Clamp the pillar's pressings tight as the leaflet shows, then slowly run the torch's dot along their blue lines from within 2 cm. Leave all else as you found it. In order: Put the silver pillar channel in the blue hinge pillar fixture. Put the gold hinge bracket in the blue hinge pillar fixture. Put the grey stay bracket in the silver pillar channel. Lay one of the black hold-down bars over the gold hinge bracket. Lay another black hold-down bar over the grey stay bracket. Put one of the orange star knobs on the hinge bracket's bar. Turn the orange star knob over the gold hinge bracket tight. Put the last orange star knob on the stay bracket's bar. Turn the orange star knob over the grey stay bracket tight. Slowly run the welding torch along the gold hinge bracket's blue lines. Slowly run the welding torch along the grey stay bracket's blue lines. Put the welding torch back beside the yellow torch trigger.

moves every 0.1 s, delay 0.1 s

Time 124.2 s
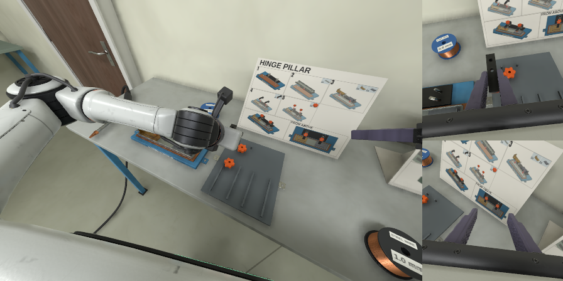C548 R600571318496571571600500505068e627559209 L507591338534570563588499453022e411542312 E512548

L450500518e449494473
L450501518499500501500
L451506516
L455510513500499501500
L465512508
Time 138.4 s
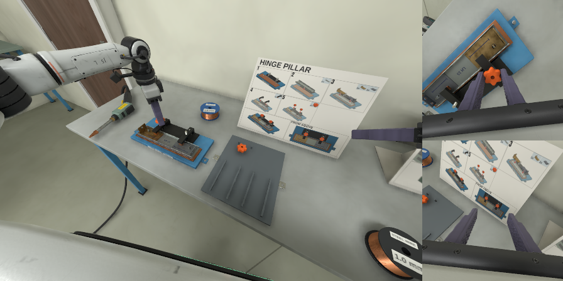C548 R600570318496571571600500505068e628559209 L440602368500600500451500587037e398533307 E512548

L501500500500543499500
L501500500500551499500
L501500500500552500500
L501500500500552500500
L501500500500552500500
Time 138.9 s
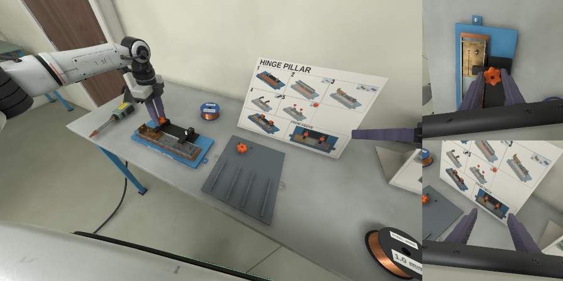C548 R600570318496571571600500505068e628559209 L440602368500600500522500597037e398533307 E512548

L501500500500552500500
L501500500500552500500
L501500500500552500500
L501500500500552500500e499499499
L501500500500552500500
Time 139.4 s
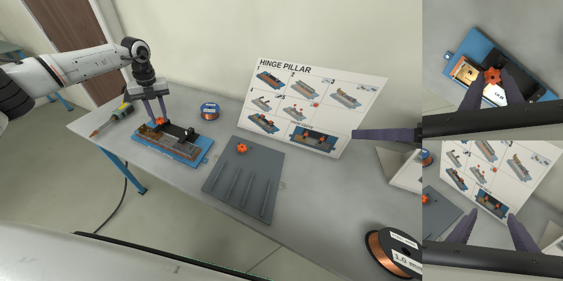C548 R600570318496571570600500505068e628559209 L440602368500600500597500524037e398535307 E512548

L501500500500552500500
L501500500500552500500
L501500500500550500500
L501500500500537500500
L501500500500524500500
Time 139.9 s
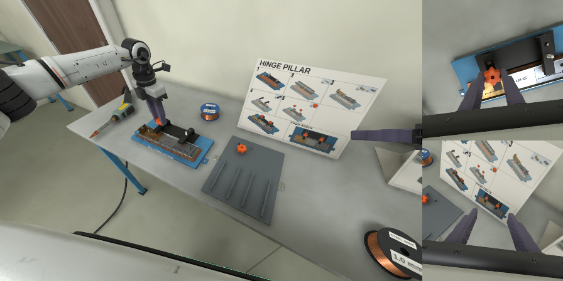C548 R600571318496571571600500505068e627559209 L440603368500600500575500434037e398536307 E512548

L501500500500518500500
L501500500500517500500
L501500500500517500500
L501500500500517500500
L501500500500517500500
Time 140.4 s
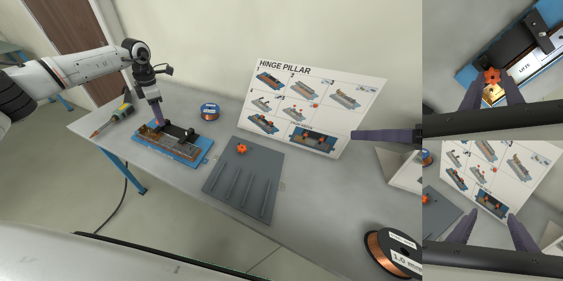C548 R600571318496571571600500505068e627559209 L440603368500600500547500412037e398536307 E512548

L501500500500517500500
L501500500500517500500
L501500500500517500500
L501500500500517500500
L501500500500520500500e499496498
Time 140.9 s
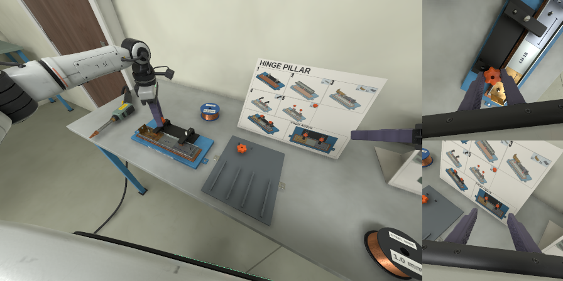C548 R600571318496571571600500505068e627559209 L440603368500600500519500402037e398536307 E512548

L501500500500532500500
L501500500500545500500
L501500500500551500500
L501500500500552500500
L501500500500552500500
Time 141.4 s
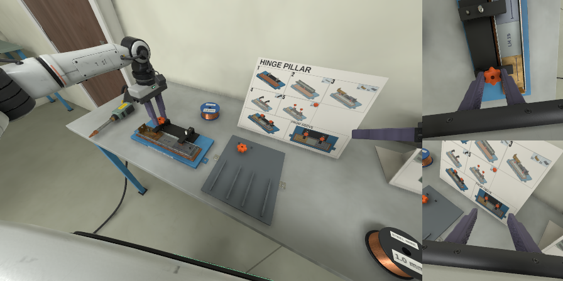C548 R600570318496571571600500505068e628558209 L440602368500600500452500412037e398535307 E512548

L501500500500552500500
L501500500500552500500
L501500500500552500500
L501500500500552500500
L501500500500549500500
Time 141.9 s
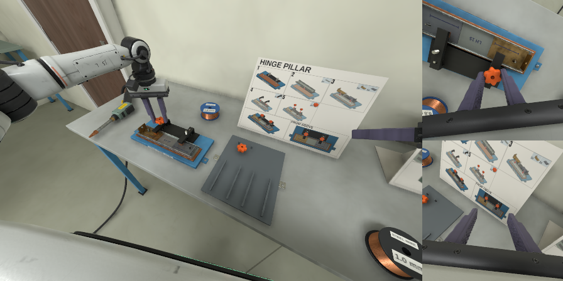C548 R600570318496571571600500505068e628558209 L440602368500600500400500504037e398536307 E512548

L501500500500530500500e499498499
hold
hold
L501500500500500500500
hold
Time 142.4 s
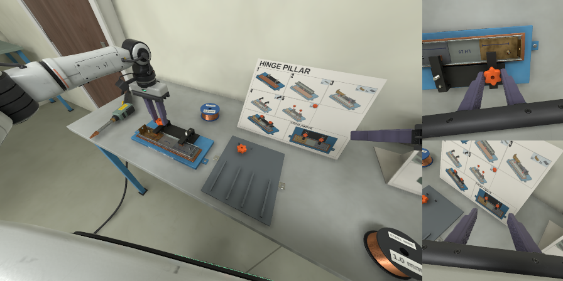C548 R600571318496571571600500505068e627559209 L440604368500600500408500539037e398537307 E512548

L501500500500500500510
hold
hold
hold
L499500500500496500500
L499501500500478500500
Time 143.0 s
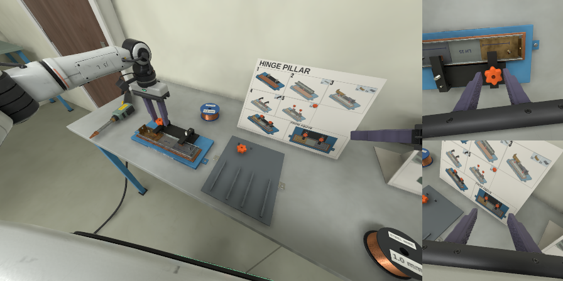C548 R600571318496571571600500505068e627559209 L441603368500600500408500540047e398536307 E512548

L500501500500458500500
L500500500500450500500
L500499500500450500500
L500500500500450500500
L500500500500449500500
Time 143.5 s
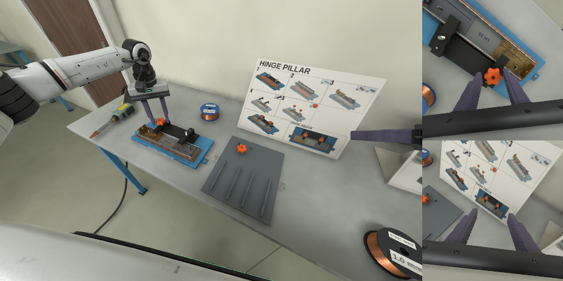C548 R600571318496571571600500505068e627559209 L441604368500600500405500469047e398537307 E512548

L500500500500449500500
L500500500500449500500
L500500500500449499500e498496498
L500500500500450499500
L500499500500450500500
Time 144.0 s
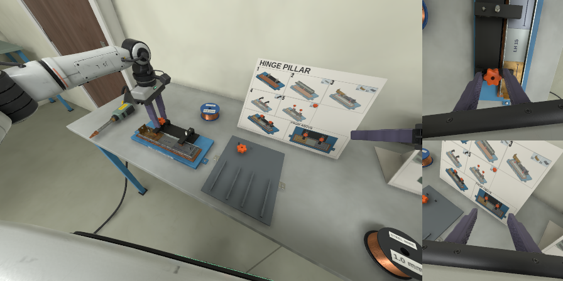C548 R600571318496571571600500505068e627559209 L441603368500600500473500404047e397536307 E512548

L500500500500449500500
L500500500500449500500
L500500500500449500500
L500500500500450500500
L500500499500450500500
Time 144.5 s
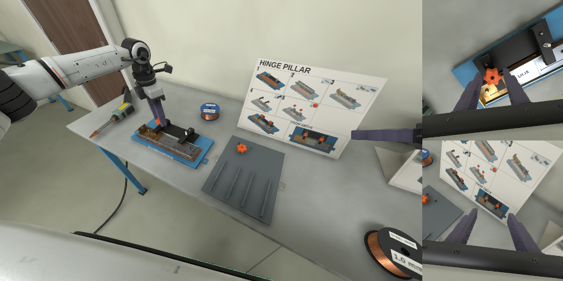C548 R600571318496571571600500505068e627559209 L441603368500600500565500424047e397536307 E512548

L500500499500449500500
L500500500500449500500
L499501500500449500500
L500501500500449500500e500497500
L500500500500450500500
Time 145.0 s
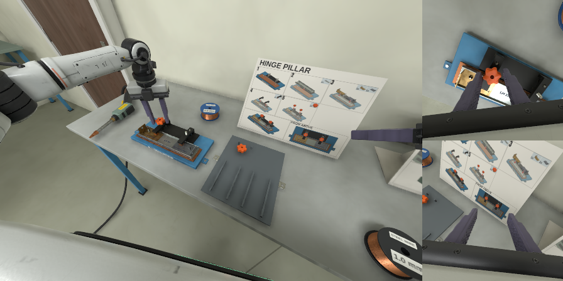C548 R600571318496571570600500505068e627559209 L440603368500600500598500522047e397536306 E512548

L500499500500450500500
L500500500500449500500
L500500501500449500500
L500500500500450500500
L500500500500450500500
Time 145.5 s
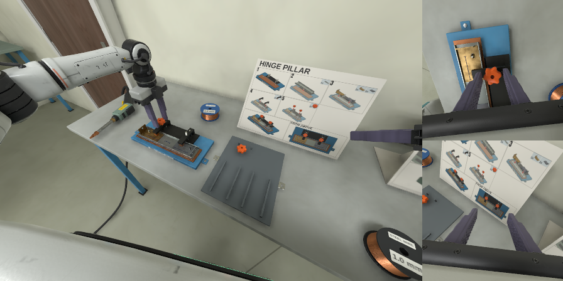C548 R600571318496571571600500505068e627560209 L440604368500600500536500593047e397536307 E512548

L500500500500449500500
L500500500500453500500e500496499
L500500500500471500500
hold
hold
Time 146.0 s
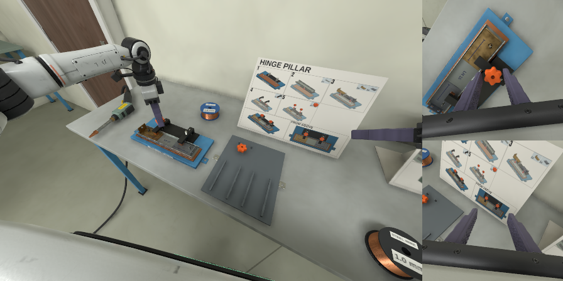C548 R600570318496571570600500505068e627559209 L440602368500600500463500593047e397534307 E512548

L500500500500500499460
L500501500500500499460
L500501500500500500460
L500500499500500500464
L500500499500504500500
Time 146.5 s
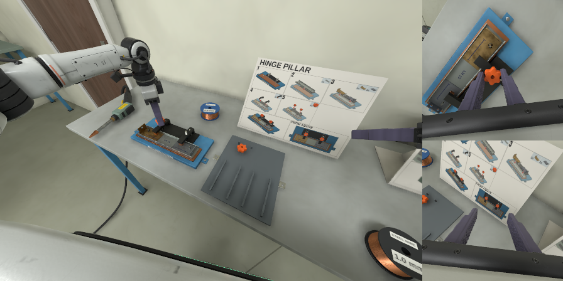C548 R600570318496571571600500505068e628559209 L440603369500600500463500593036e397534306 E512548

L500500499500522501500
L500500499500541501500
L500500499500549500500
L500500500500551501500
L500500500500552501500
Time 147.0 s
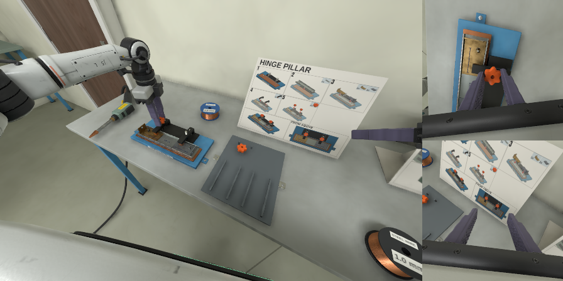C548 R600570318496571571600500505068e628559209 L440603368501600500524500597036e397535306 E512548

L500500500500551500500
L500500500500551500500
L500500500501551500500
L500500500501551500500
L501500500500551500500e500498500
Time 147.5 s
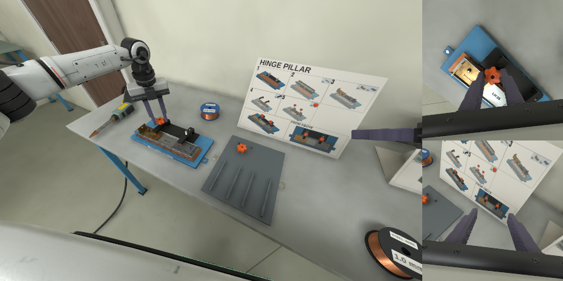C548 R600570318496571571600500505068e628559209 L440603368500600500594500534036e397536306 E512548

L501500500500551500500
L501500500501551500500
L501500500500551500500
L501500500500551500500
L501500500501551500500
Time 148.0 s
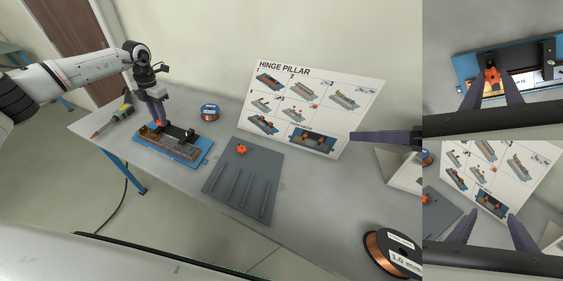C548 R600572318496571571600500505068e627560209 L440604368500600500580500440036e397537307 E512548

L501500500500551500500
L502500500500550500500
L502500500500550500500
L502500500500551500500
L502500500500551500500
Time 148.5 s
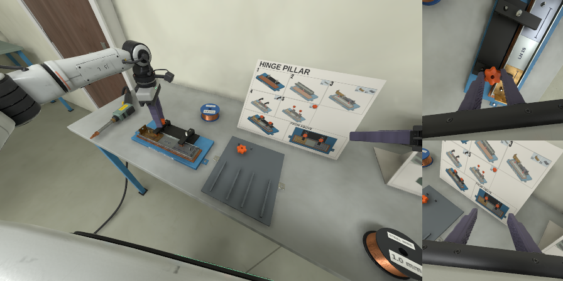C548 R600572318496571571600500505068e627560209 L440604368500600500495500400036e398538307 E512548

L502500499500551500500e500498499
L502500499500551499500
L502500499500551500500
L502500499500551500500
L502500499500551499500
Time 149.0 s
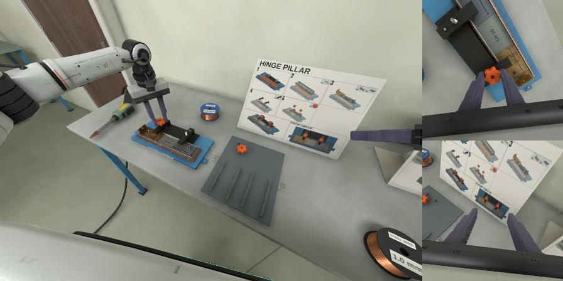C548 R600571318496571571600500505068e627559209 L440604368500600500420500440036e397537307 E512548

L501500499500551500500
L501500499500551500500
L501500499500548500500
L501500499500530500500
hold
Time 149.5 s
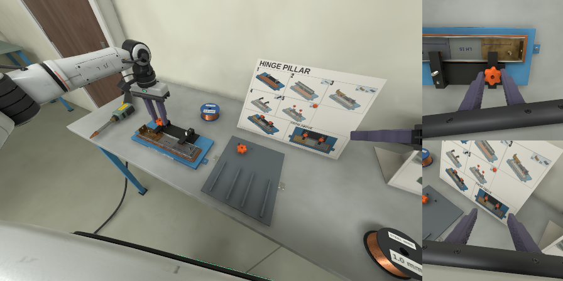C548 R600571318496571571600500505068e627559209 L440604369500600500405500532036e397538307 E512548

hold
hold
L501500499500500500511
hold
hold
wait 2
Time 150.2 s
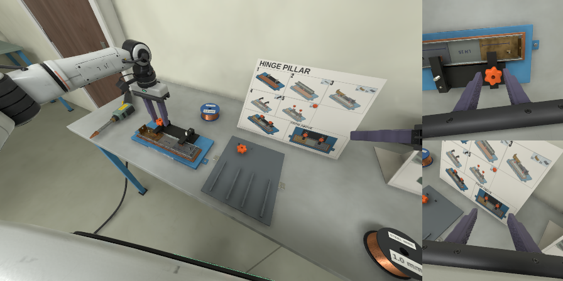C548 R600571318496571571600500505068e627559209 L441604368500600500409500540047e397538307 E512548

L499501500
L499501500500487500500
L500500500500466500500e500495499
L500499500500453499500
L500499500500449499500
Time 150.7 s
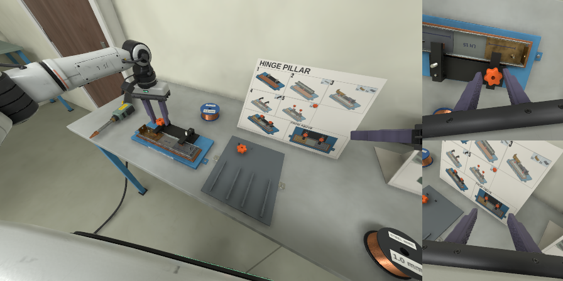C548 R600571318496571571600500505068e627559209 L441604368500600500400500507047e397537307 E512548

L500500500499448500500
L500501500499448500500
L500500500500448500500
L499500500500448500500
L500500500500448500500
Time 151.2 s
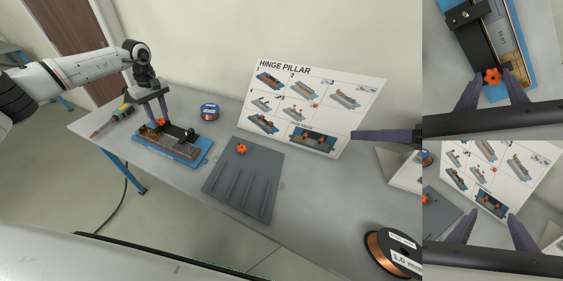C548 R600571318496571571600500505068e627559209 L441604368500600500440500420047e397537307 E512548

L500500500500448500500
L500500500500448500500
L500500500500448500500
L500500500500448500500e499498499
L500500500500448500500
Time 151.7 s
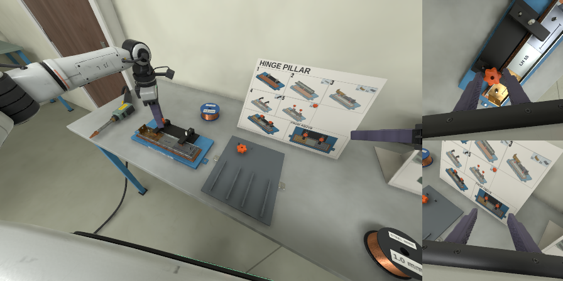C548 R600571318496571570600500505068e627559209 L440604368500600500536500407047e398537307 E512548

L500500500501448500500
L500500500500448500500
L500499500500448500500
L501500500500448500500
Re500500501 L500500500500448500500e500497500
